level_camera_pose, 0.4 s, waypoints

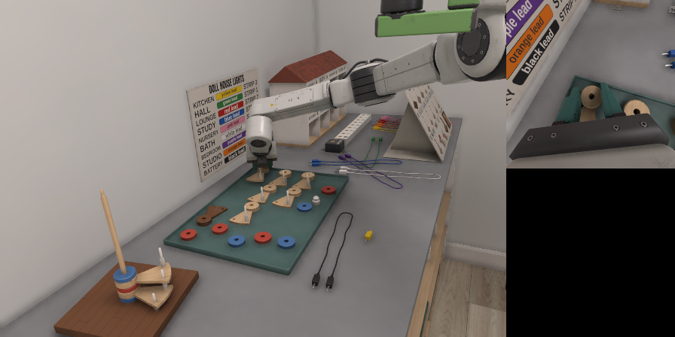R -12 470 1177, 0 72 70, 100 0 0, 38. Base. Camera 509, -4 38 92, 100 10 0
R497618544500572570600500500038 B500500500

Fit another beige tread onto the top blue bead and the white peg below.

R493599536488572569599500517030
